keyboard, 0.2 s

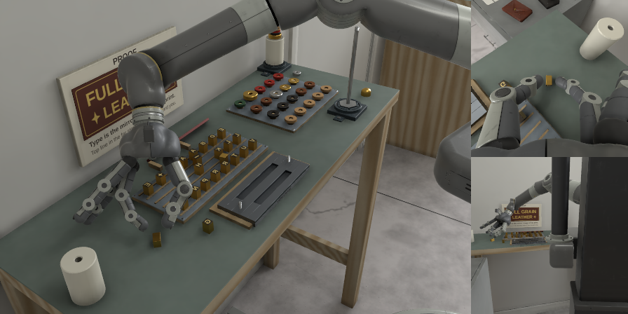R -166 583 652, 7 71 -70, -99 -4 -14, 23, tips 0 -24 176, 30 125 157, 0 22 178, -30 124 157. Base. Camera 631, -2 57 82, 100 3 0

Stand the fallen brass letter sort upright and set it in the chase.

> f1
